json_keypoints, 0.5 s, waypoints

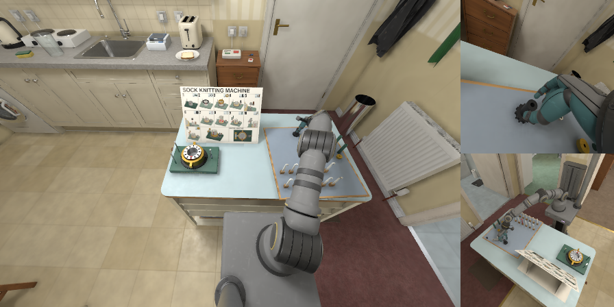R 660 -225 62, 12 23 -97, 88 -48 0, 20, tips 13 17 105, 13 62 105, 5 37 63. Base. Camera 13 160 698, 58 1 -81, 2 -100 0
{"arm": {"points": [645.4, -252.7, 177.8, 642.3, -215.8, 61.9, 677.6, -234.9, 61.8], "thumb": [13.0, 16.6, 104.5], "index": [12.7, 62.0, 105.2], "middle": [5.4, 36.5, 62.7]}, "base": [0.0, 0.0, 0.000]}

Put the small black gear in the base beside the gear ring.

{"arm": {"points": [645.0, -251.3, 169.8, 641.9, -214.4, 53.9, 677.2, -233.5, 53.8], "thumb": [12.9, 16.8, 104.5], "index": [13.0, 61.9, 105.1], "middle": [5.4, 35.9, 62.7]}}
